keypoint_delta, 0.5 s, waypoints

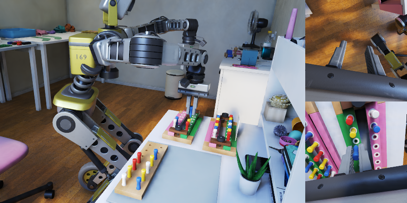R 169 359 875, 0 100 0, -93 0 36, 11. L 190 266 1260, 0 100 0, -81 0 -58, 39. Base. Camera 448, 2 35 94, 100 -5 0

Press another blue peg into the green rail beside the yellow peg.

R500517501492500505512500497 L500500500 B500500500
